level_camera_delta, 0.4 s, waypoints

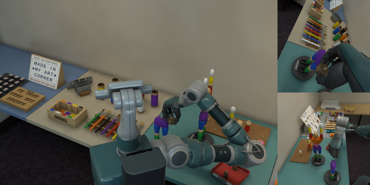R 139 957 1180, -1 100 1, -71 -1 71, 30, tips 15 24 124, 21 68 126, 4 70 126, -12 63 122, -27 65 109. Base. Camera 1187, 0 57 82, 100 1 0

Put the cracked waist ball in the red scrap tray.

R583554470501478499484t501514497i499493498m500494498r500500500l500500500 B500500500
